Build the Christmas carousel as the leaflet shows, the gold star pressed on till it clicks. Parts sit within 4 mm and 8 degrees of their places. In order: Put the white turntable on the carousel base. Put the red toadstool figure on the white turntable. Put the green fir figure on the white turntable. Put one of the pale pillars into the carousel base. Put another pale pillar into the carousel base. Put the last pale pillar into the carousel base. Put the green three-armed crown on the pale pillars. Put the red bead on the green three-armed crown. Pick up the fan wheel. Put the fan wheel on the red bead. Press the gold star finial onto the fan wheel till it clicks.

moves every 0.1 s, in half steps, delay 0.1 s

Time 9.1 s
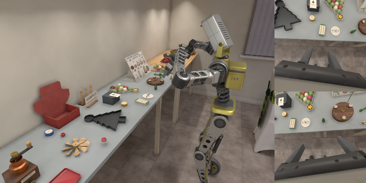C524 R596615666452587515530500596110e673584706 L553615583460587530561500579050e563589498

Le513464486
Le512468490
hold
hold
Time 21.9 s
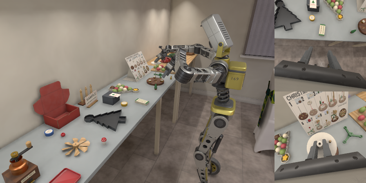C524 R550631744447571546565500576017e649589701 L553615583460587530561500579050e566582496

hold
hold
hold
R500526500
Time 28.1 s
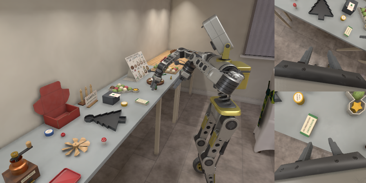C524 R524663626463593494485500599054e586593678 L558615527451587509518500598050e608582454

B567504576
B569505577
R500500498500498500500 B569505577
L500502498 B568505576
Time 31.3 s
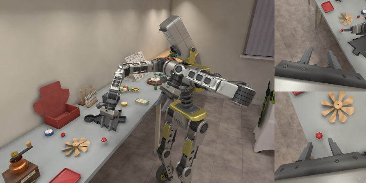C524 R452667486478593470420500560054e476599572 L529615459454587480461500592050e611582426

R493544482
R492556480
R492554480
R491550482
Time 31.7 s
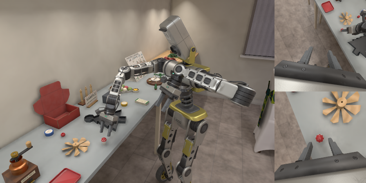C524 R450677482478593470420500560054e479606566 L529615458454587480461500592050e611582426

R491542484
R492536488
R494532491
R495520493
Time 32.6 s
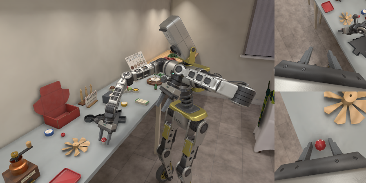C524 R448686479478593470420500560054e482612561 L529615458454587480461500592050e611582426

R500500500
hold
hold
hold
R500474500500500500490
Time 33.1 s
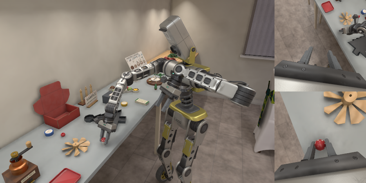C524 R448686479478593470420500560032e482612561 L529615458454587480461500592050e611582426

R503446505
R517428526e472442539
R535428552500502500500e466436563
R547430572500504498500
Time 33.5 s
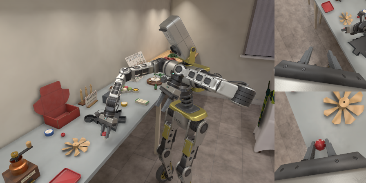C524 R452673484477592469420500560032e477601569 L529615458454587480461500592050e611582426

R556434582502504498500
R561436587502504498500
R561438587502504498500
R558440582500504498500
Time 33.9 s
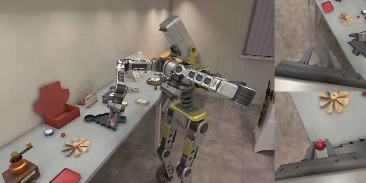C524 R464659502476593470422500562032e474591589 L529615458454587480461500592050e611582426

R554444578500504498500
R545454564
R532466547502502500500
R518482524e504482521
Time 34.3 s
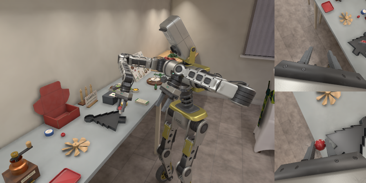C524 R474649516476592471423500564032e475586602 L529615459454587480461500592050e611582426

R507496507
hold
hold
B499500499
B495500494
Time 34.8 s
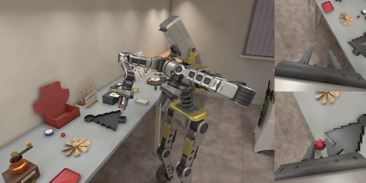C524 R475648517476593471423500564032e475585602 L529615458454587480461500592050e611582426

B488500484
B479501472
R501498504 L501498504 B471501460
R501498504 B463501450
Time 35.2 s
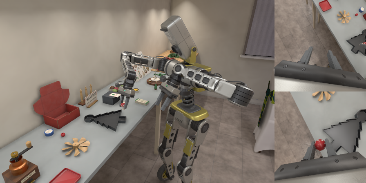C524 R478648526474593473427500568032e486585615 L529616465453587483466500594050e608582429

B457502441
B451503434
L502500500 B447504428
R502498500500502500500 L500500500 B444504424
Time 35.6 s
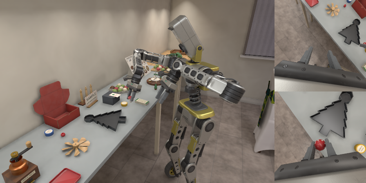C524 R492648556470593478441500580032e518585643 L531615487451587492484500599050e601582437

B442504421
R500500502 B442504421
B443504422
B445504425
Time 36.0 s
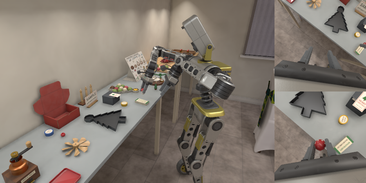C524 R518648590465593486462500592032e564585669 L539615514450587503507500600050e596582449

B448504430
R500500498 B453503437
B460502445
B467502454
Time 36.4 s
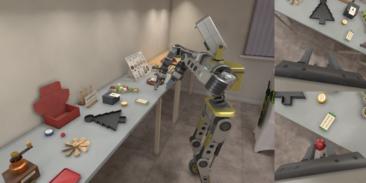C524 R547648613463593493481500598032e605585681 L552615534452587514527500596050e594582458

R496502497 B474501464
L498500498 B482500476
B491500488
R496502499500498500500 L498502498 B500500494
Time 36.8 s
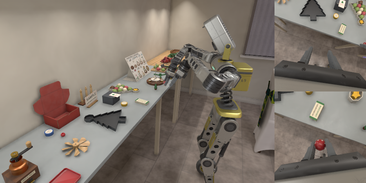C524 R561648622462593497491500600032e622585683 L559615542453586518536500593050e594582462

B509500489
R498500500 B517500477
L497500504 B524499465
B531498455
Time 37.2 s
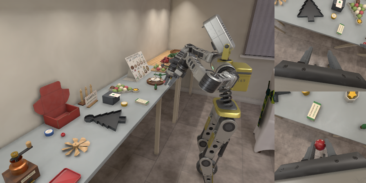C524 R559648628462593498495500600032e623585687 L553615548454586521541500591050e582582468

R500502502 B538498445
R499502504 B543498437
L497502504 B548497430
B551496425
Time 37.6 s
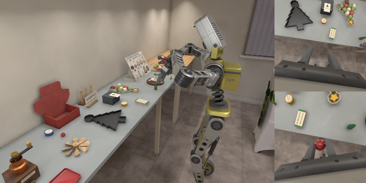C524 R555648650462593505512500599032e628585698 L535615573458587528556500583050e548582491

B553496422
B554496421
R502500500500502500500 B554496421
R502500500 B553496423
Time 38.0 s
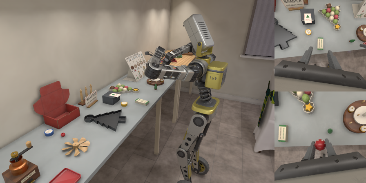C524 R555648681465593513535500594032e638585711 L518616611466587537574500568050e511582529

B550497428
B546497433
R500498498 B541497440
L502498498 B535498449
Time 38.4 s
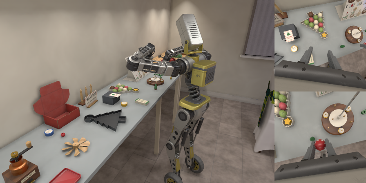C524 R562648709468593521554500584032e648585721 L511616648475587543586500551050e487582567

B528499459
R498498498 L501498496 B520500469
B513500480
L501498496
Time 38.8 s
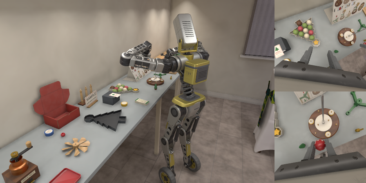C524 R568648723471593524564500577032e654585724 L510615668480587546591500541050e479582587

R498500498500498500500 L499500496
hold
hold
hold
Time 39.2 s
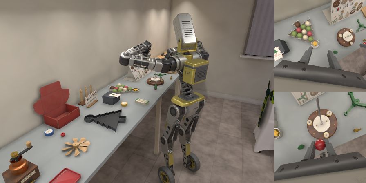C524 R568648723471593524563500577032e654585724 L510615668480586546592500540050e479582587

R497508507500484500500
R493514513500464500500
R490522520500450500500
R487524524500440500500
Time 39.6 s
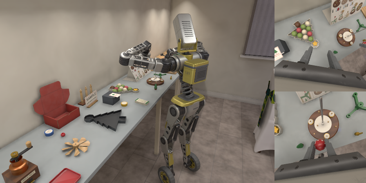C524 R567650725467593518549500587032e656588724 L510615668480587546592500540050e479582587

R489526526500434500500
R489526526500432502500
R489528524500432502500
R489528524500434500500
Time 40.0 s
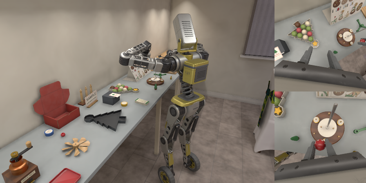C524 R564656731462593501503501600032e656593725 L510615669480587546592500540050e479582587

R491526525502434500500
R494524523502436500500
R496522520502446500500
R495516515500460500500
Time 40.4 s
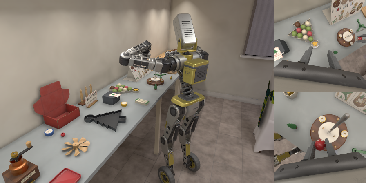C524 R563661736465592484458500591032e649599725 L510615669480587546592500540050e479582587

R497508507500478500500
R500502502502492500500
hold
hold
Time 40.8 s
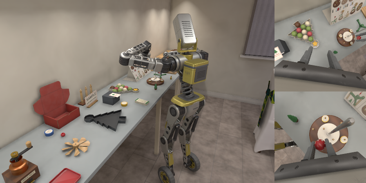C524 R562663737468592479446500584032e647600725 L510615669480587546592500540050e479582587

R488510518
R477520536
R469526545
R469528545
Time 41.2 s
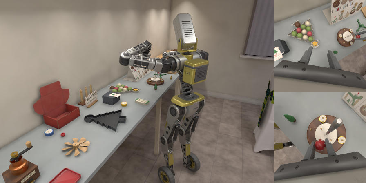C524 R559666742468592479446500584032e640603725 L510615669480587546592500540050e479582587

R477526534
R486522522
R494518511
R499516504
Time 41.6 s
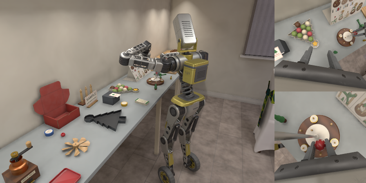C524 R555671749468592479446500584032e633606724 L510615669480587546592500540050e479582587

R500514500
R500512500
R500514500
R500514500
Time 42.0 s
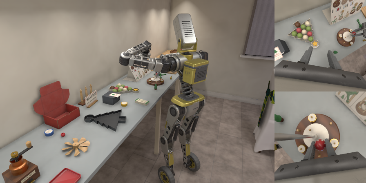C524 R555674749468592480446500584032e633608724 L510615669480587546592500540050e479582587

R500510500
hold
hold
hold
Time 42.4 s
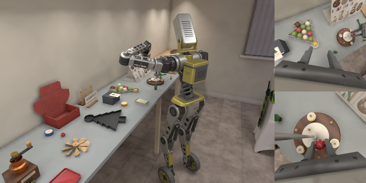C524 R555676749468592480446500584032e632608724 L510615669480587546592500540050e479582587

R500500500500498500512
hold
hold
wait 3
R507480505e507482503 L515524507500508500500
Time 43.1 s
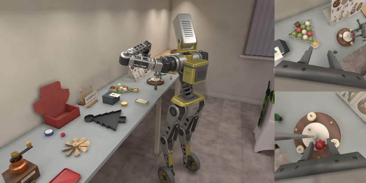C524 R555676749468592479445500584044e632608724 L510615669480587546592500540050e479582587

R515458509500502500500 L532552514500518500500
R522440512500504500500 L549576522502528500500
R533436510498508500500 L560592526502534500503
R551450500500528498500 L566600527502538500500
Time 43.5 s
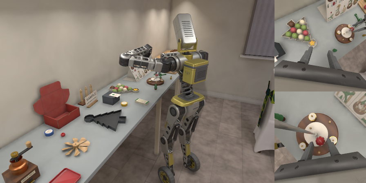C524 R558666751468592480447500585044e638602725 L518628672487586549597500526050e478588592

R566474484500550498503 L568602527502540498500e500540543
R575494472500562500500 L568604525502540498500
R575500468500564502500 L566602527502538500500
R572504465498564502500e594476479 L565600525502536500500
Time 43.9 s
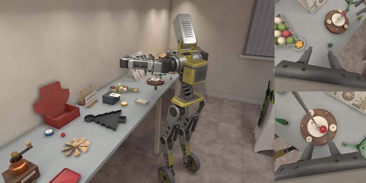C524 R573661747463593494481499598047e662597724 L532650678502586551600500497053e478598603

R572504467498566500500e584484475 L561594524502534500500
R573504467498566500500e577494472 L549578520502528498500
R577506468498564500500e575500468 L536558515502522498500
R577504468498564500500e566500466 L519530508502512500500
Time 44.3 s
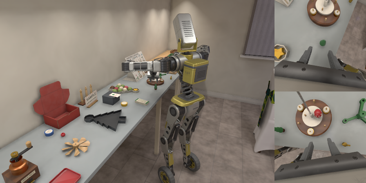C524 R588662740464593511529500596047e679595717 L544668682514585551597499474053e481607612

R575504468498566500503
R575504468498564500500
R573504469500560498500
R562504475500550498500
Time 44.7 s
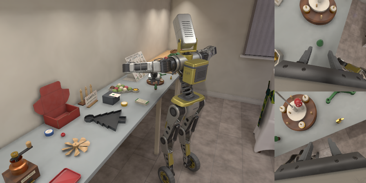C524 R605663733472593526569500573050e691596709 L546671683515585551596500471053e481608612

R545502480500538500500
R525502488498522500500
hold
hold
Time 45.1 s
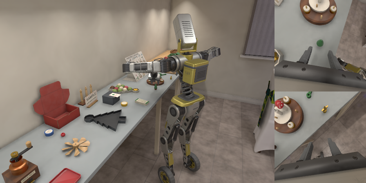C524 R613663730479593531584500554050e695597706 L546671683515585551596500471053e481608612

R500500502500500500500
L500504502
R500500500 L504520513
L508538524
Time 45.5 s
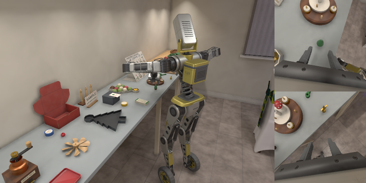C524 R613663730479593531584500554050e694597706 L546671683515585551596500471053e482609613

L509550528
L508552530
L509546528
L508538524
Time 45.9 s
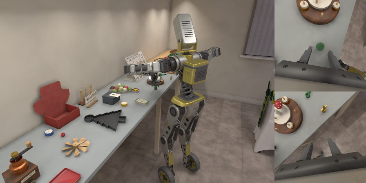C524 R613663730480593531584500554050e694597706 L548682689515585551596500471053e486616619

L506534520e513514519
L505528517
L502518511
hold
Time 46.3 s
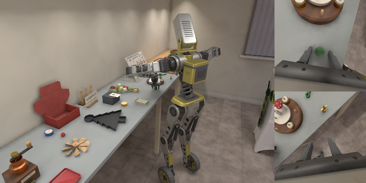C524 R613663730479593531584500554050e694597706 L549689693515585551596500471053e488619622

hold
hold
hold
L500500500500500500475
hold
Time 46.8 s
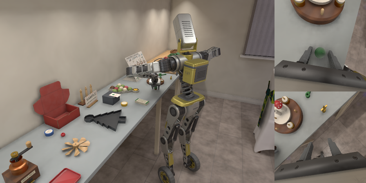C524 R613663730479593531584500554050e694597706 L549689694515585551596500471052e488619622

hold
hold
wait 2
L500476500500500500490
L499452504
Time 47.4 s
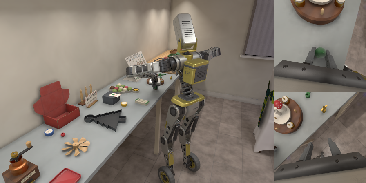C524 R613663730479593531584500554050e694597706 L549689693515585550596500471033e488618622

L499438528500504500500
L499438557500508500500
L502446586500512500500e520452555
L501460602500514500500
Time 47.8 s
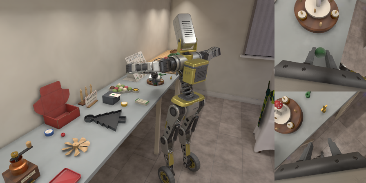C524 R613663730480593531584500554050e694597706 L549676702517585550594500467032e489609629

L500476606500516500500
L500486598500514500500
L499494579500510500500
L499498559502508500500
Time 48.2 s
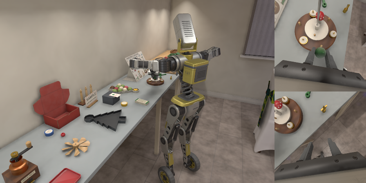C524 R613663730480593531584500554050e694597706 L549671723523585547590500457032e498607641

L498500530
L498500510
hold
hold
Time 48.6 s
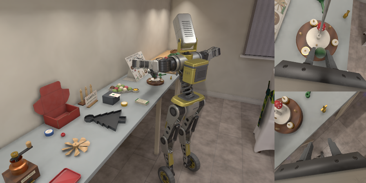C524 R613663730479593531584500554050e694597706 L549671729524585548589500455032e500607643

L500504522
L498508542
L496512540
L497516524500500500500
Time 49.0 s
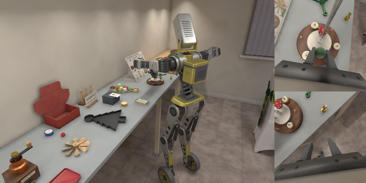C524 R613663730479593531584500554050e694597706 L549672736524585547589500455032e505609646

L498514512
L499514504
L500514500
L500514500
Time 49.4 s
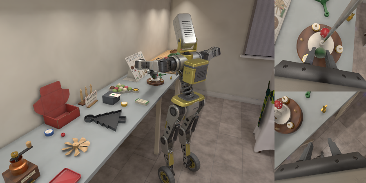C524 R613663730479593531584500554050e694597706 L549676737524585547589500455032e507611647

L500514500
L500514500
L500510500
hold
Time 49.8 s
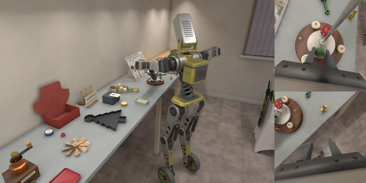C524 R613663730479593531584500554050e694597706 L549678737524585547589500455032e507613647

hold
hold
L500500500500500500512
hold
hold
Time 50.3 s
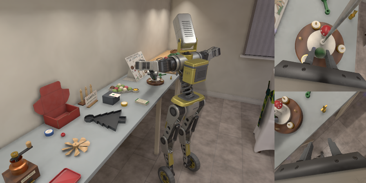C524 R613663730479593531584500554050e694597706 L549678737524585547589500455044e507613647

hold
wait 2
L494480489
L488460477
L478440465500498500500
